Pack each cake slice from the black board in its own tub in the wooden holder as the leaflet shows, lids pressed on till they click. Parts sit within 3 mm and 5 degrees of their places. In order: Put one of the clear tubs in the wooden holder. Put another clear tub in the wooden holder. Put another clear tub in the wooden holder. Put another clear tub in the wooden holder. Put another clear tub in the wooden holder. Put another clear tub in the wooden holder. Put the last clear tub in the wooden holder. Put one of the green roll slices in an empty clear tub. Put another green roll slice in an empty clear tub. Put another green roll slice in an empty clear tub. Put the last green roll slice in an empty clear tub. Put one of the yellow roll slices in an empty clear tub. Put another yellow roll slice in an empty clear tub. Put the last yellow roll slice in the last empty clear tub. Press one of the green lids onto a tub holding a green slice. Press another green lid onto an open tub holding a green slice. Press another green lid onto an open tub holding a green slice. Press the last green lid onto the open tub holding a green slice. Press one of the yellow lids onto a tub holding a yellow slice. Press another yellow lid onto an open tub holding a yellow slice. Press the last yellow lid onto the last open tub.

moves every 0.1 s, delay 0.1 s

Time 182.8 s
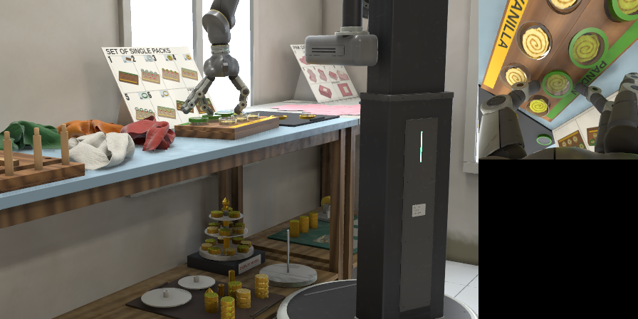C510 R484552786504600500401504488068t500453674i530620661m500545676r470625657e527399756

R501481502m500500501
R506481509500502500500i500505496
R512483519500504500500t500500499i500503497
R519488531500507499500t500499500
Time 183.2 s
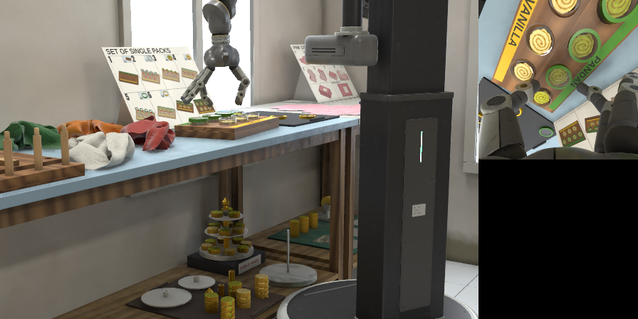C510 R486544789504600501401504490069t500453674i530621661m500546677r470625657e532395756

R524493539500509499500t500499500i500505496
R525496543500510500500i500505496
R525497545500511500500
R523499546500512500500i500503497e502505520
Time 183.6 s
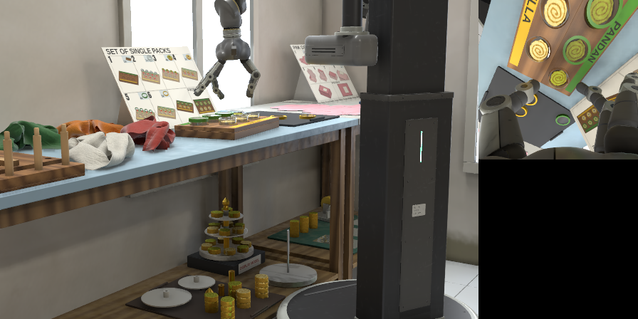C510 R496541806504600500400504504069t500453674i530623659m500545677r470625657e537394765

R521500547500513500500
R518500548500515500500
R515500550500516500500
R509501550500518500500
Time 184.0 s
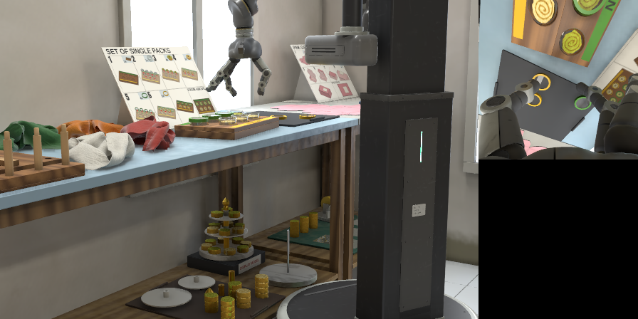C510 R505540828504600499403504526069t500452674i530625657m500545677r470625657e537398775

R502503550500521500500
R489506546501523500500
R477510540501524500500
R467515529501523500500e474536512
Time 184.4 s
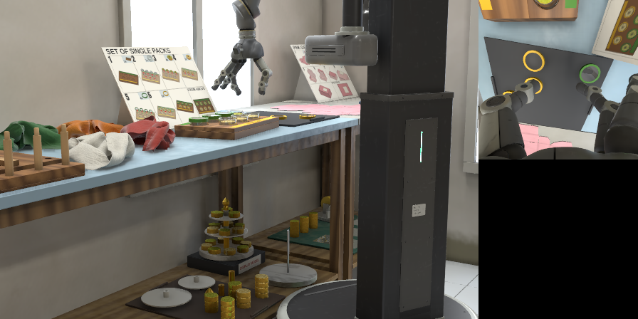C510 R503542849504600497417505556069t500452674i530625657m500545677r470625657e530410785

R462521518501520500500e473537507
R467524508501514501500e479532505
R478524503501508501500
R488520500501504501500
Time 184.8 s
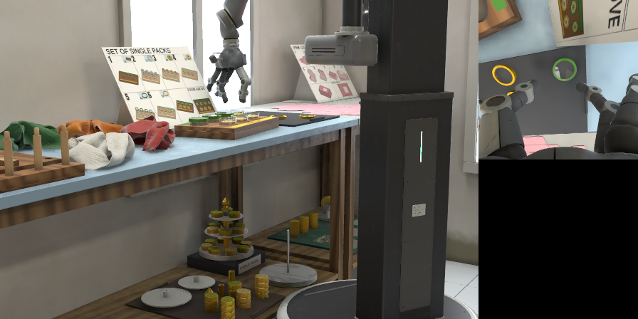C510 R489552856504600496436506576069t500452674i530625657m500545677r470625657e520425788

R494514499
R498507499
hold
hold
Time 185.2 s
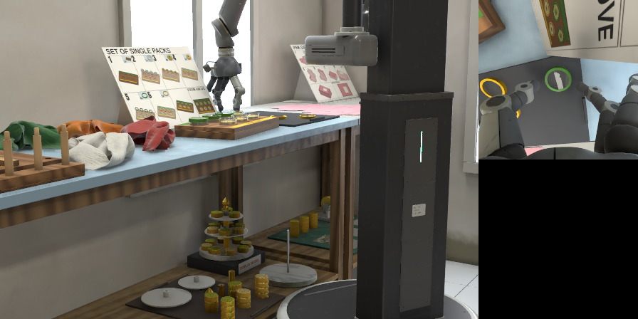C510 R486557856503600496437505578069t500452674i530625657m500545677r470625657e519427789

hold
hold
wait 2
R500507499t500505493m500495493
R500515499
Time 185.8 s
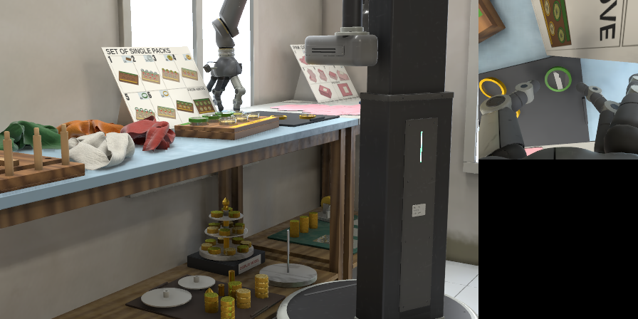C510 R486557856503600497437504578069t500453674i530625657m500545677r470625657e519428789

R500516500t500504493m500496493
R500511500t500504493m500497493
R500507499m500496492
R500505500t500502496m500496493
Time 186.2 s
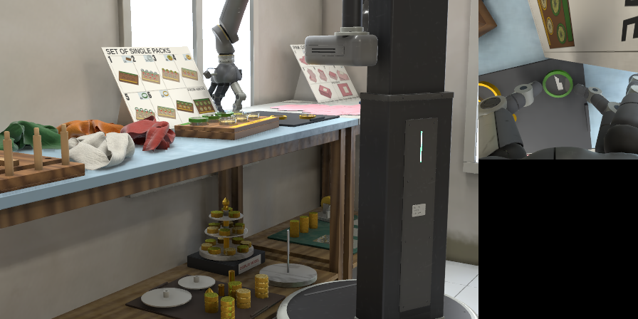C510 R486563856503600497437505578054t500460665i530625657m500538666r470625657e518431791

R500504500t500501496m500496495
R500503500t500501497m500496498
Rt500502497m500496499
Rm500501500
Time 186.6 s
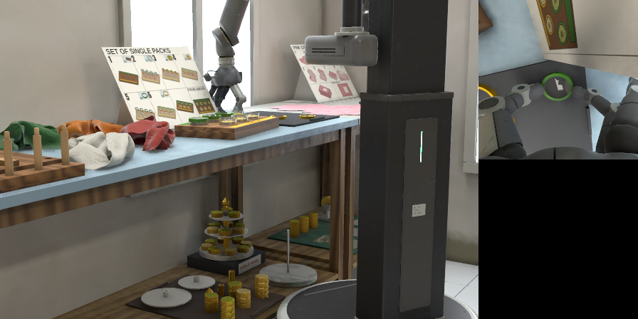C510 R486565856503600497437504578048t500462659i530625657m500533660r470625657e518432791

Rt500501503i500498502m500496499r500498502
Rt500503503i500493506m500494498r500493506
Ri500493506m500493498
R500499500t500504499i500492506m500493498r500492506
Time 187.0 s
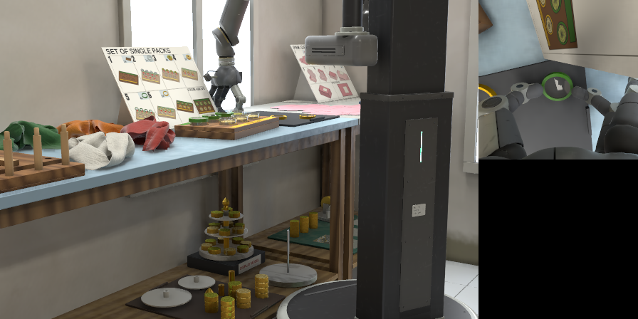C510 R486565856503600497437504578049t500461661i530621660m500533660r470621660e518432791

R500495500i500492506r500492506
R501488499i500492506r500492506
R507478495501500501500i500492505m500494498r500492505
R514473489502500502500i500492505r500492505
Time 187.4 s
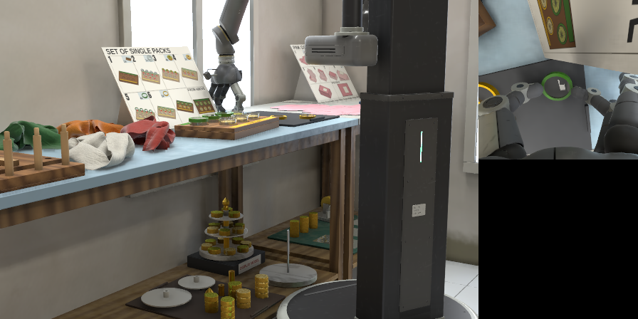C510 R487561856503600497437504578048t500461662i530612667m500533660r470612667e520427789

R523473480502500502500i500493504r500494504
R531477470502500501500i500493504r500493504
R532482462502500501500e516461473
R527487455502500501500i500496502r500497501
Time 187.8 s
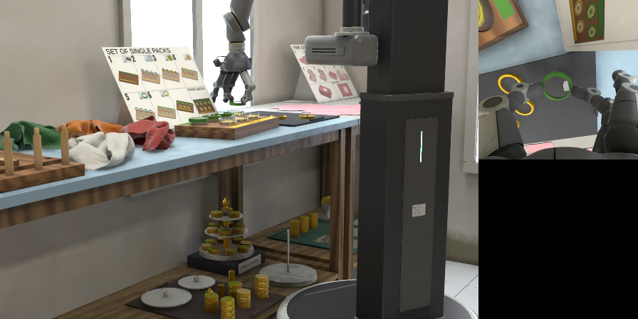C510 R498550845499600501437499578048t500461662i530603672m500533660r470603673e528408779

R516493450502500501500r500498501
R505496448501500501500
R493498449501500501500
R484499451502500501500
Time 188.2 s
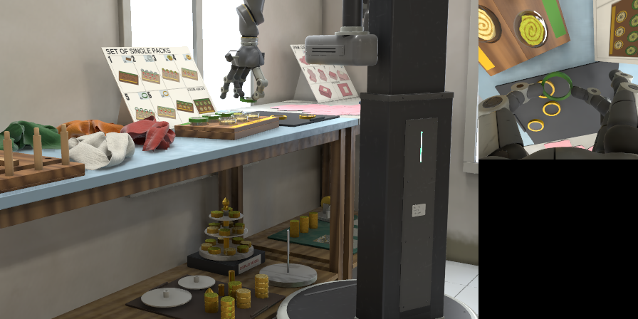C510 R503547823496600504437494578048t500461662i530600674m500533660r470600674e533397766

R480502458502500501500
R480503468501500501500
R485506480
R492507490500500500500
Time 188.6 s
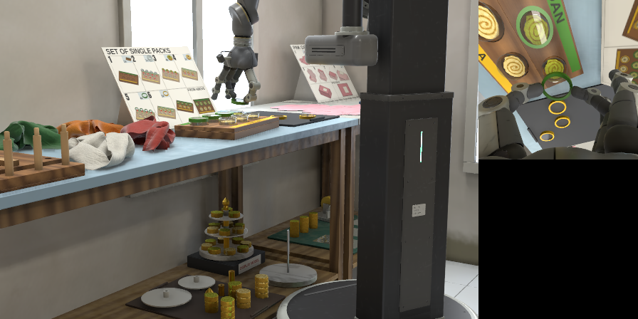C510 R495547806494600507438491578048t500461662i530600674m500533660r470600674e530397757

R497505496
R499501499
Rt500505498m500495499
hold
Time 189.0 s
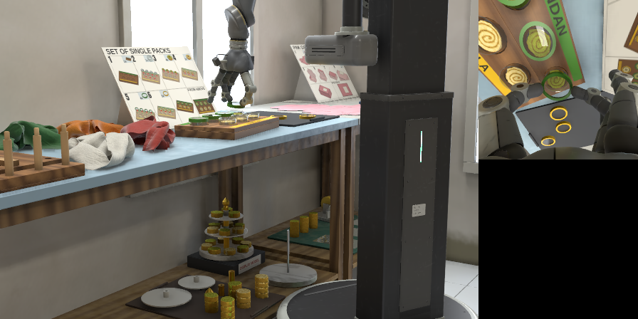C510 R493549805494600507437491578048t500461662i530600674m500533660r470600674e529397756

hold
hold
hold
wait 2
R501504499
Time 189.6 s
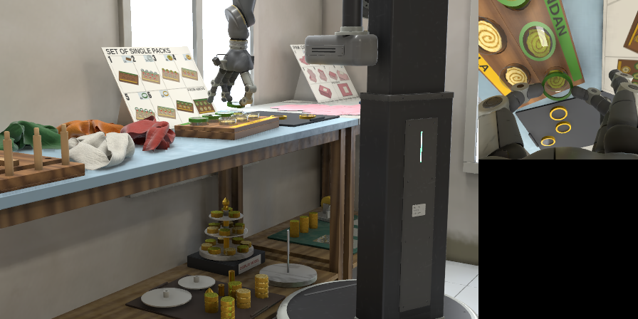C510 R493549805494600507437491577048t500461661i530600674m500533661r470600674e529397756

R501508498
R501508499
R500505499
R499503500
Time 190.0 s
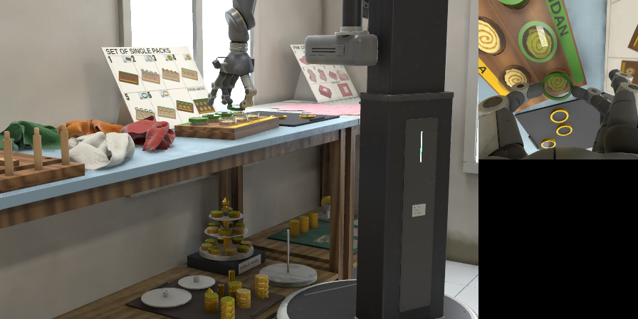C510 R494552804494600507438491578048t500461661i530600674m500533661r470600674e528399758

R498502502
R498503503497500498500
R498505502494500496500
R499507501493500495500e487513504
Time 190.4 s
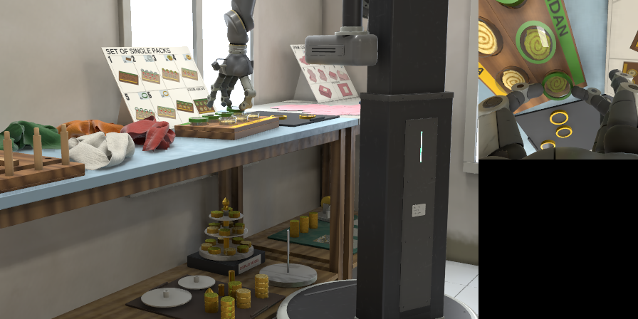C510 R493553805496600504437495578048t500461661i530600674m500534661r470600674e525401759

R500507501494500495500e487514503
R500508500496500496500e491511505
R501511500e494509506
R501514499
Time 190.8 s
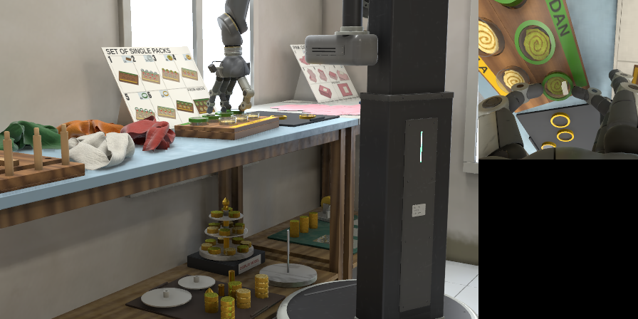C510 R493555805503600497437504578049t500461660i530600674m500534660r470600674e522405761

R501516499t500504500m500493499
hold
R501513499
R502507499
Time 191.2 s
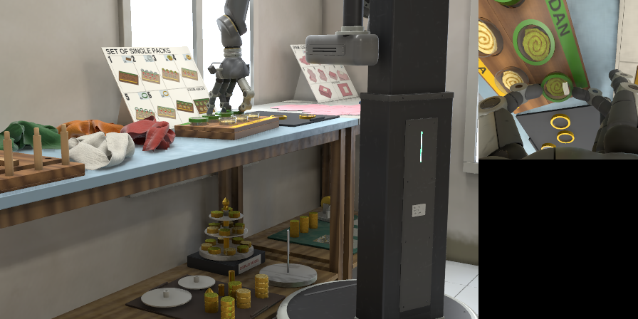C510 R493556805503600496437505578050t500460658i530600674m500534657r470600674e521406761

R502501499
R502497499
R502495500
R501495500
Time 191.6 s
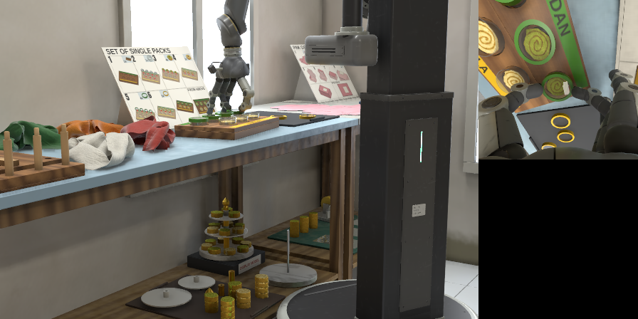C510 R493555805503600496437505578048t500461661i530600674m500533660r470600674e522405760

hold
hold
hold
hold
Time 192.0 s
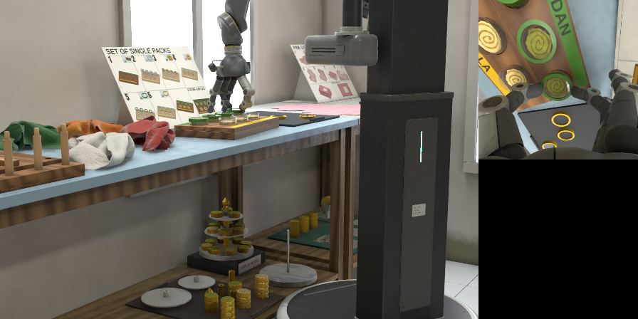C510 R493554805503600496437505578048t500461661i530600674m500532660r470600674e523404760

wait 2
R500501500t500504498i500502499m500495499r500502499
R500502500t500503499i500512493m500498501r500512493
Rt500501499i500516490m500502502r500521486
Ri500516489m500503502r500521485
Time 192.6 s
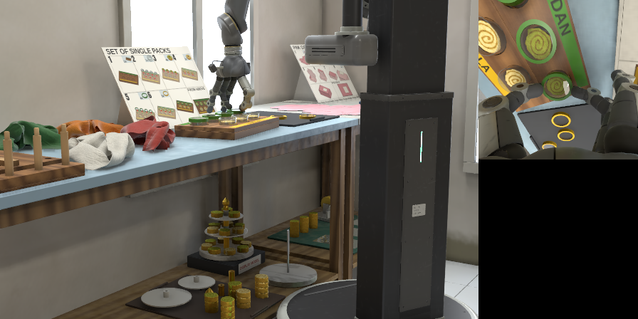C510 R493555805503600496437505578048t500462661i530610668m500533661r470611668e522405760

Ri500514489m500504501
Ri500510492m500503501
Rr500502498
hold
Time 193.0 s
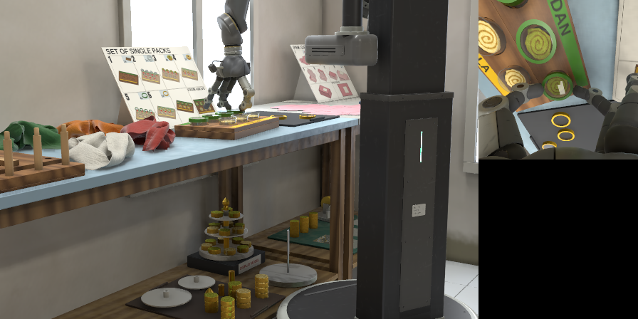C510 R493555805503600496437505578051t500462660i530624657m500537663r470624658e523405760

hold
R500498500t500494507m500508512
R500496500t500489513m500504511
R500492500t500491512m500506510
R501488500t500495508
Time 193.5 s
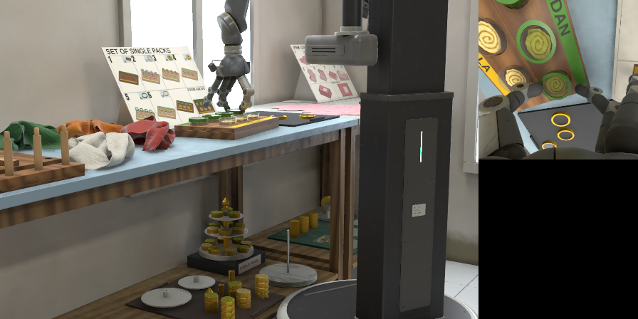C510 R493554805503600496437505578063t500456669i530624657m500543673r470624657e523403760

R500483500t500499503
R501480501t500500501m500501501
R507479508500503500500
R515480516500507500500
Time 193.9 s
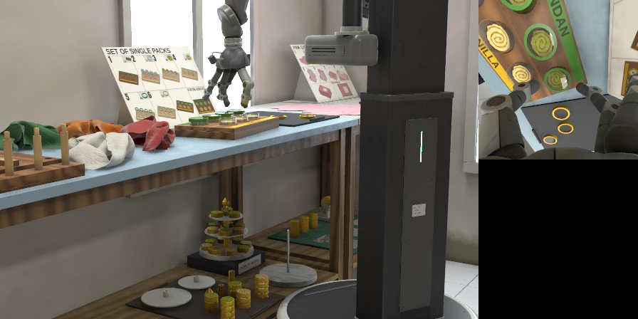C510 R493546805503600497438504578070t500452675i530624657m500546676r470624657e528398758

R524487527500512500500
R531494535500516500500e506500515
R535499540500518500500e503503519
R536502540500518500500
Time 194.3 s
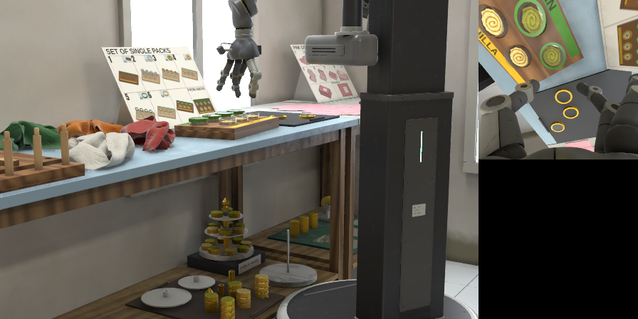C510 R505541818502600496455504589070t500452674i530624657m500546676r470624657e532397764

R536505540500518500500
R535508540500518500500
R533513538500517500500
R532519535500515499500
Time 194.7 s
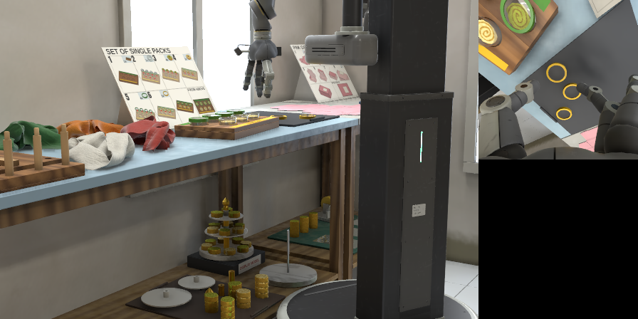C510 R521544836500600496482504598070t500452674i530624657m500546676r470624657e533402777

R524524527500512500500
R516525518501508500500
R509521509501504500500
R503514503
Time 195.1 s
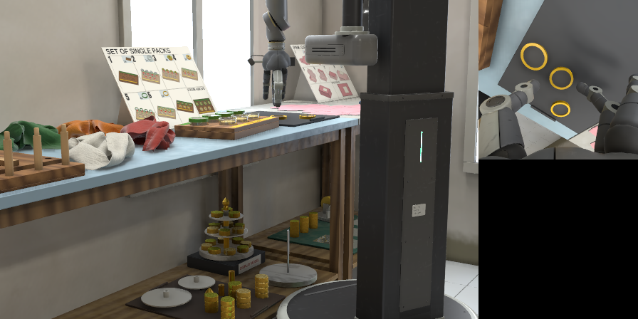C510 R530554847500600495498505600070t500452674i530624657m500546676r470625657e532410788

R501507500
R500502500501500500500
hold
hold
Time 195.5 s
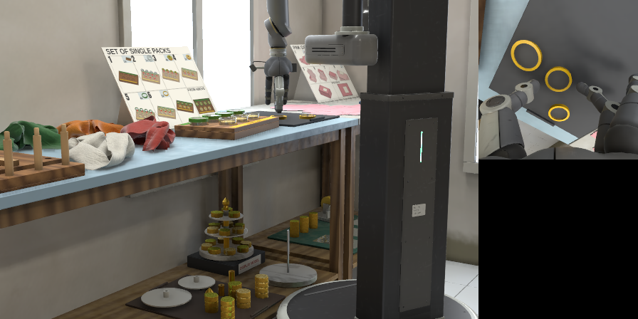C510 R531557847500600496499504600070t500452674i530624657m500546676r470625657e532411789

hold
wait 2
R500507500t500505493m500495493
R500515500e495511505
R500516500t500504493m500495493e495511506
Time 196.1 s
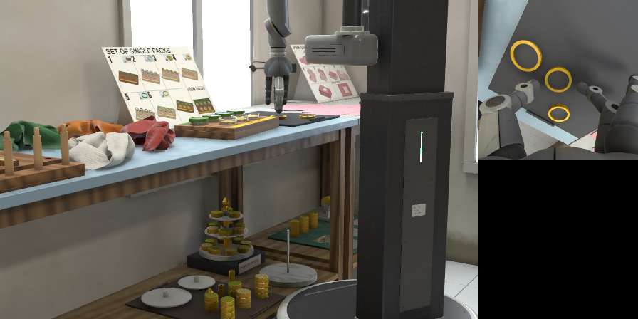C510 R531559847500600496498504600063t500455671i530624657m500542673r470625657e530413790

R500511500t500504493m500496493e497507505
R501507500m500496493
R500505500t500502496m500496493
R500504500t500501496m500496495
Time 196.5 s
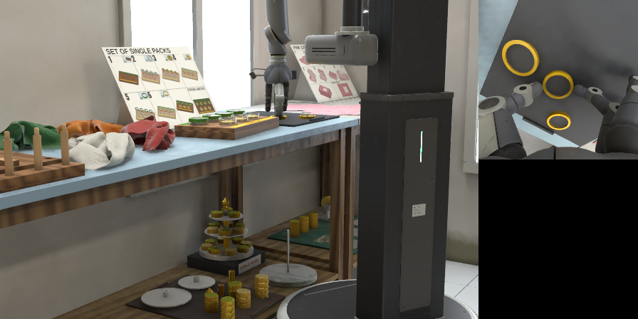C510 R531564847500600496498504600053t500460664i530624657m500537665r470625657e530415791

R500503500t500501497m500496498
Rt500502497m500496499
Rt500503498m500495500
Rt500501503i500499501m500497499r500499501
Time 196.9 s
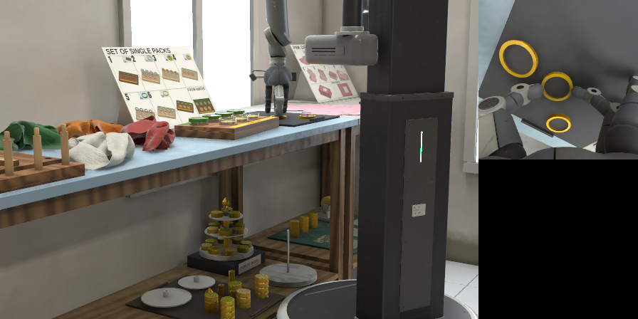C510 R531565847500600496498504600048t500461659i530624657m500533661r470625657e529416792

Rt500503503i500493506m500494498r500493506
hold
R500499500t500505498i500492506m500494498r500492506
R500495500i500492506r500492506
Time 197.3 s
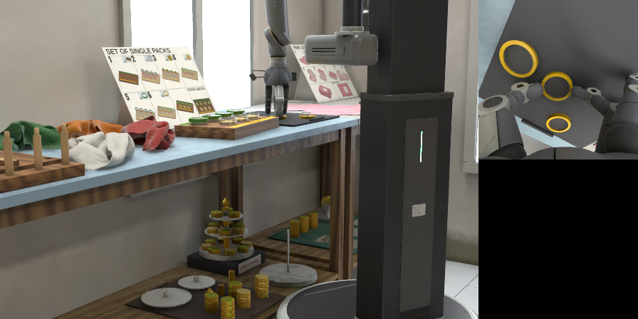C510 R531565847500600496498504600048t500461662i530619662m500533660r470619662e529416792

R500489499i500492506r500492506
R499480496501501500500i500492505r500492505
R496473490502501500500i500492505r500492505
R491472478503502500500i500493504r500493504
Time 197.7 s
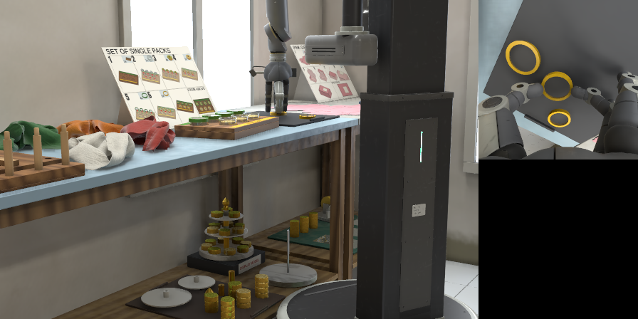C510 R530558846500600497499503600048t500461661i530609669m500533660r470609669e531409786

R486475466503504500500i500493504r500493504
R483480459503505499500
R482487455503505499500
R481492453502505499500
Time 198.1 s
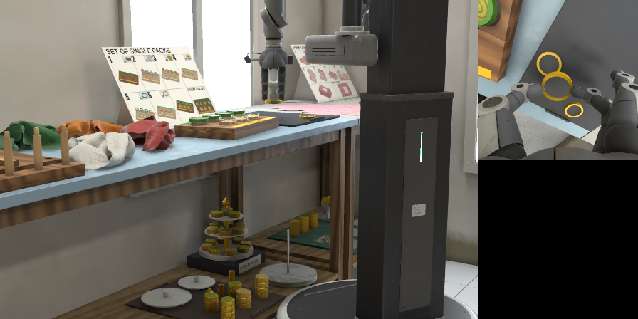C510 R524548831500600502506498600048t500461661i530602673m500533660r470602673e531399768

R481495453502505499500e495491456
R480498452503505499500e494494455
R480500452503505500500e496496456
R481500454502505500500
